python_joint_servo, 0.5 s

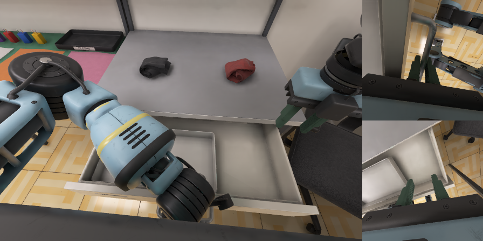R joints 144 54 -94 124 105 -93 81, 432 -223 232, 0 0 -100, -19 -98 0, 40. L joints 121 6 -109 130 78 -75 36, 245 3 34, -10 1 -100, -100 0 10, 12. Torso joints 255. Base. Head 5 55. Camera 231 6 503, 57 5 -82, 9 -100 0
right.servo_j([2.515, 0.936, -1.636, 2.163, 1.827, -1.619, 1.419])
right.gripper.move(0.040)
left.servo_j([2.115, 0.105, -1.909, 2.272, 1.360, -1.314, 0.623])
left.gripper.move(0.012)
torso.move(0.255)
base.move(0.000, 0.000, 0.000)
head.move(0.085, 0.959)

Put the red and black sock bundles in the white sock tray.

left.gripper.move(0.028)
head.move(0.083, 0.958)
